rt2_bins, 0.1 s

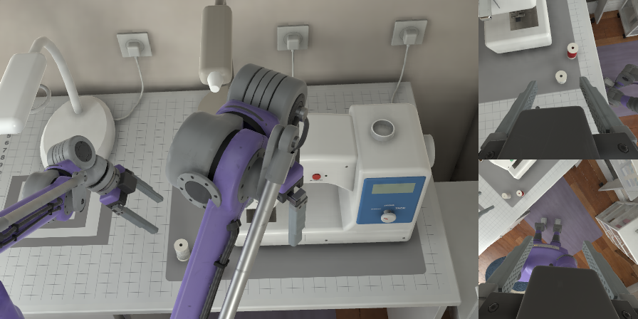R 340 -84 579, 0 0 -100, 0 -100 0, 80. L 350 279 182, 36 -41 -84, -75 -66 0, 68. Camera 18 -401 1314, 39 46 -80, 70 -71 -6

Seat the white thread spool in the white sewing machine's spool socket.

0 128 128 128 128 128 128 0 127 129 111 122 122 122 38
